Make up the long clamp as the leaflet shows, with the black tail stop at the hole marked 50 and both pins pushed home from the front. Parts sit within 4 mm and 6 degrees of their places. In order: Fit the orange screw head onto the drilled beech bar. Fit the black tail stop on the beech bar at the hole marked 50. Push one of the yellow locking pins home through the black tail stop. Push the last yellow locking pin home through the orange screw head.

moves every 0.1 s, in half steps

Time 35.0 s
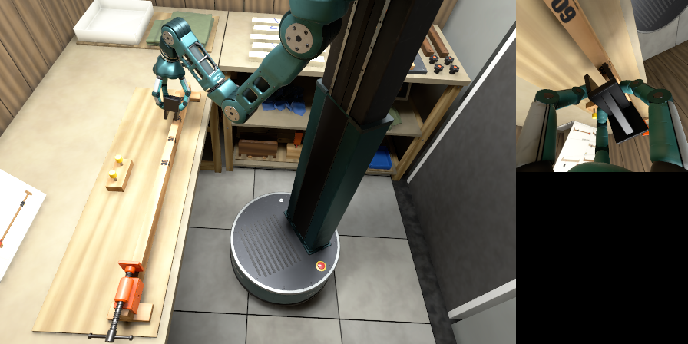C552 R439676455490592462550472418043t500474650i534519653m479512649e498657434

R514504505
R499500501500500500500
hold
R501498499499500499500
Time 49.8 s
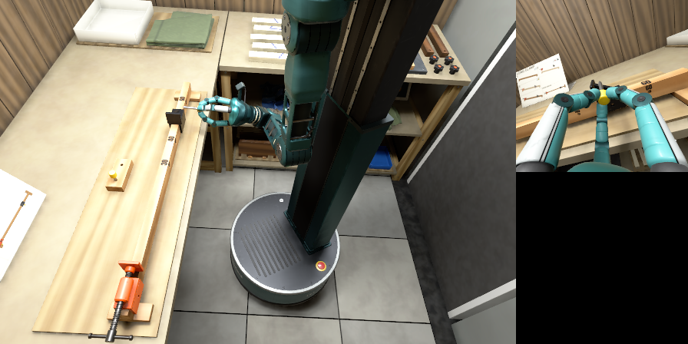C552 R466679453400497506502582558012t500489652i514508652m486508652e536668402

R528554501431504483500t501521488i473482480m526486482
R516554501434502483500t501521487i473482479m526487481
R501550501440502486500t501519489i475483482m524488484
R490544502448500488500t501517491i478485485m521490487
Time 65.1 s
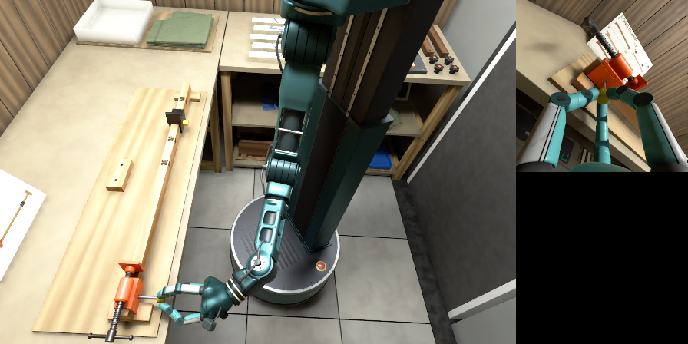C552 R457696306400506500498466594013t500486652i514508652m488507652e528670385

R489500501m526487482
R487500499i473485480m526487482
R487500499m526487482
R489500501i473485480m526487482
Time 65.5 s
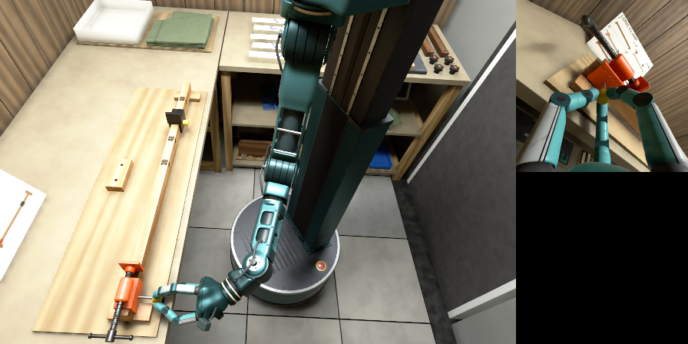C552 R454696306400506500498466594013t500486652i514508652m488507652e527670384

R490500499i473485480m526487482
R487500499i473485480m526487482
R486500501i473485480m526487482
R486500501i473485480m526487482
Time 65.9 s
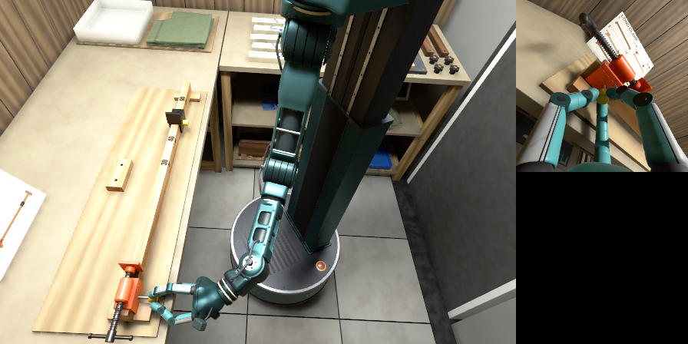C552 R452696306400506500498466594013t500486652i514508652m488507652e526669384

R487500499i473485480m526487482
R489500501i473485480m526487482
R489500501i473485480m526487482
R489500501i473485480m526487482
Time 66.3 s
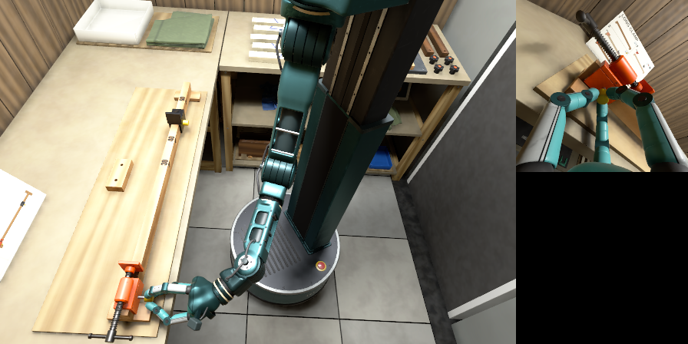C552 R449696306400506500498466594013t500486652i514508652m488507652e525669383

R489500501i473485480m526487482
R487500499i473485480m526487482
R487500499i473485480m526487482
R489500501i473485480m526487482
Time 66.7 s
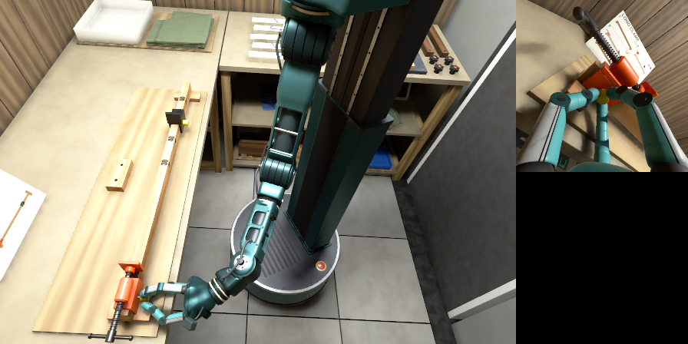C552 R447696306400506500498466594013t500486652i514508652m488507652e524669383

R489500501i473485480m526487482
R490500499i473485480m526487482
R493500499i473485480m526487482
Ri473485480m526487482
Ri473485480m526487482
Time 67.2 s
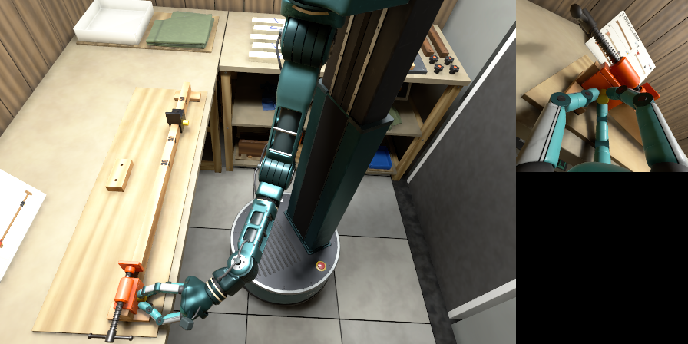C552 R445696306400506500498466594013t500486652i514508652m488507652e524669382

Ri473485480m526488482
Rt500512494i482490490m517492491
Rt500502499i497498499m503499499
Rt500499500i501500500m499500500
Rt500499500i501501500
Rt500498499i501501499m499501499
Rt500498500i502501500m499501500
Rt500492500i507504500m493504500
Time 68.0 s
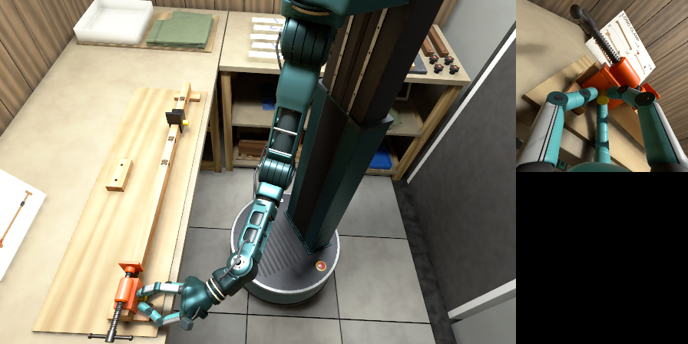C552 R445696306400506500498466594019t500483652i516509651m485509652e524669382

Ri508505501m492505500
Ri509505501
Ri507504501m497502500
hold
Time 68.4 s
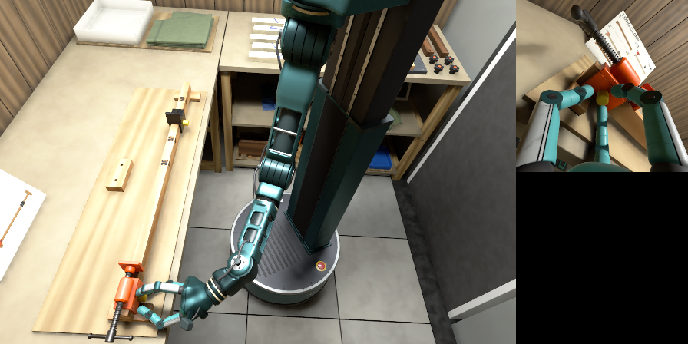C552 R445696306400506500498466594034t500476652i522513651m478513652e524669382

Rt500500501i505503502m501500500
Ri504502502
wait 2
R508500500t500494500i508504502m496503500
R521496500t500489499i514508501m491505500
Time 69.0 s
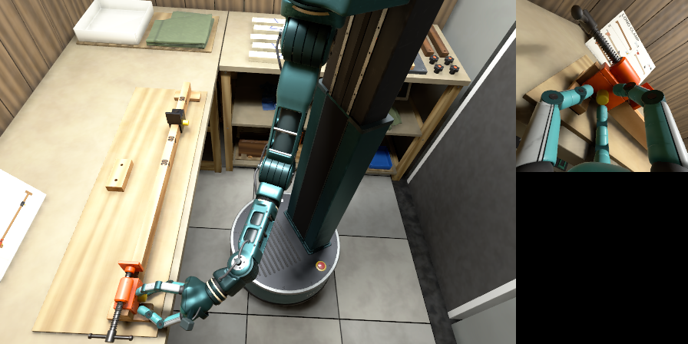C552 R446696306400506500498466594038t500474653i526515653m478513652e524669382

R535490500t500490500i509505500m491505500
R541476499497502500500t500494500i502501499
R532436497485514492500i497498499
R515396495472528486500
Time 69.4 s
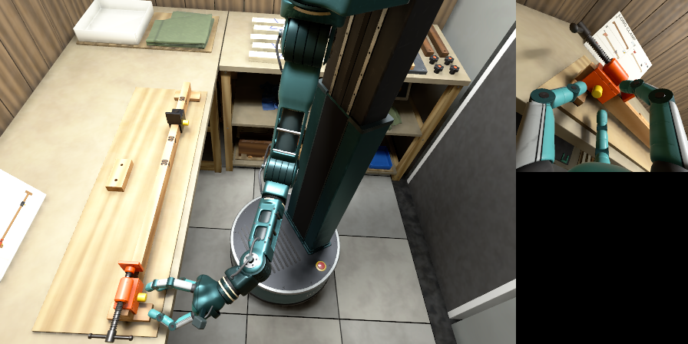C552 R453690306400508504501470595057t500464653i533519653m469518652e527670384

R501378493465532482500
R494388497468530482500
R496428499481520488500
R497470500493508496500
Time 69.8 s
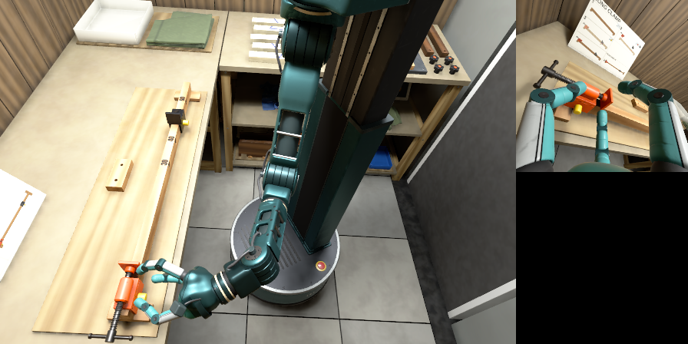C552 R453668305405523520518489598056t500464653i532518652m469518652e526666375

hold
R499498501499502501500
hold
R501500499500500500500
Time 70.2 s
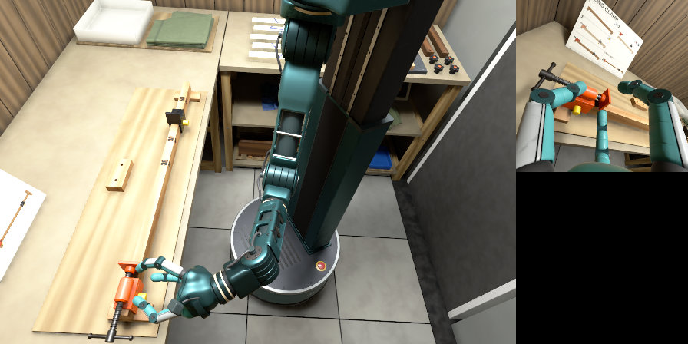C552 R453667306405523521519490598056t500464653i532518652m469518652e525665374

hold
R500500500
hold
hold
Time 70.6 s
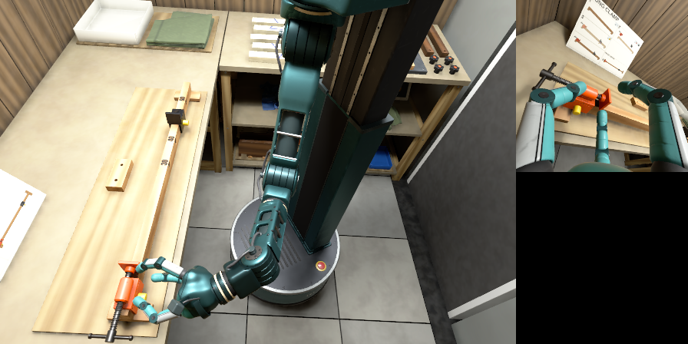C552 R453667306405523521519490598056t500464653i532518652m469518652e525665374

hold
hold
hold
hold
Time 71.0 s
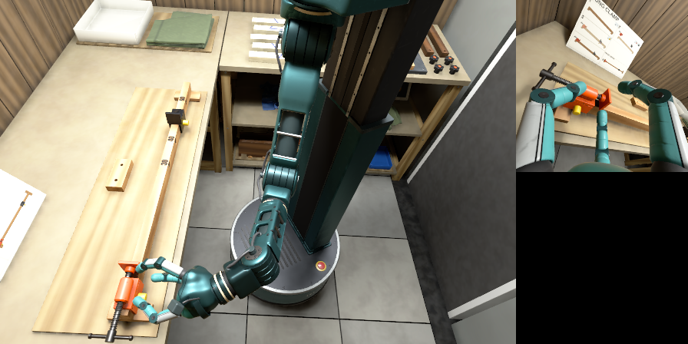C552 R453667306405523521519490598056t500464653i532518652m469518652e525665374

done
